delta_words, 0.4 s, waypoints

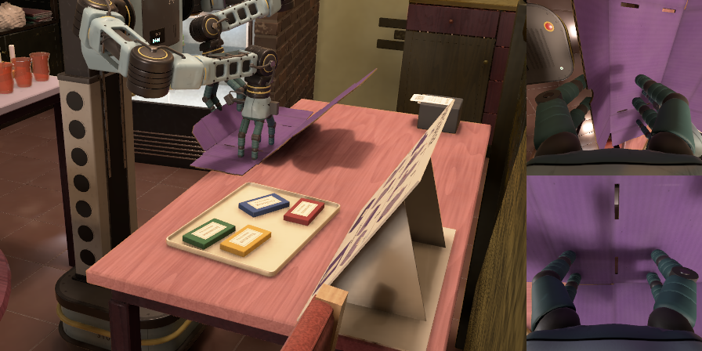R 2 571 1542, 0 100 1, 36 0 93, 100, tips 18 -59 131, 19 57 131, -19 58 131, -19 -59 131. L -72 518 1693, 32 94 -12, 88 -34 -35, 57, tips 19 35 131, 19 -38 131, -19 -38 131, -19 35 131. Base. Camera 1366, 1 39 92, 100 -3 0

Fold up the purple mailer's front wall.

R down 10 tipaway 0 open 1t500501500i500502500m500501500r500502500 L right 62 up 6 near 25 tipaway 0 close 6t500500500i500505500m500506500r500500500 B500500500
